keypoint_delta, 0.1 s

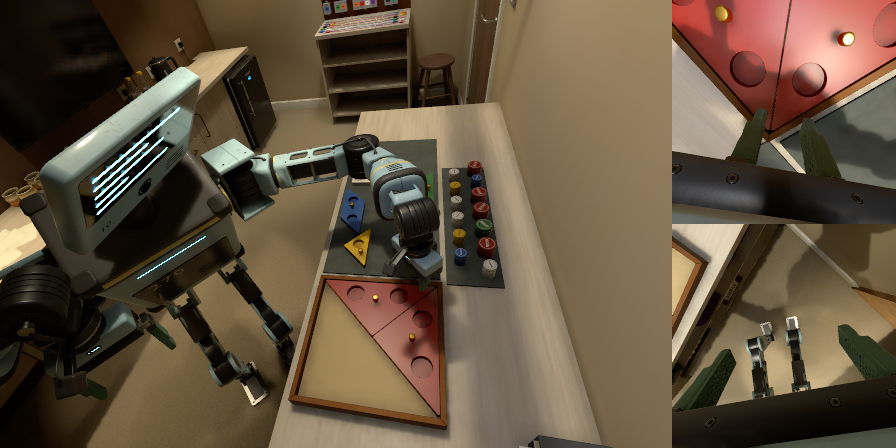R -431 494 212, 0 100 0, -78 0 -63, 110. L 76 663 442, 1 100 0, -51 0 86, 36. Base. Camera 767, -12 70 70, 98 17 0

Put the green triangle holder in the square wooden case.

R500500500 L516501551491500494504500503 B500500500
